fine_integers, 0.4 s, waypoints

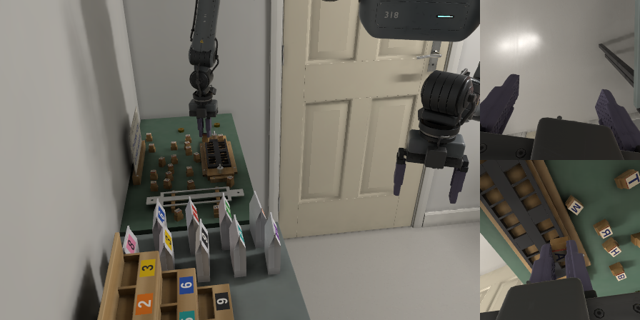R 51 -659 102, 0 -1 -100, 17 -99 1, 17. L 565 29 291, 0 0 -100, 0 -100 0, 94. Base. Camera 1365 -96 773, -83 -27 -48, -30 95 -2
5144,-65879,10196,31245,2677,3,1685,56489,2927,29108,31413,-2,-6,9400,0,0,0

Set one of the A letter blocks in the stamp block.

2524,-65182,9689,30687,6670,-41,888,56501,2923,29120,31416,-1,1,9400,5,1,0
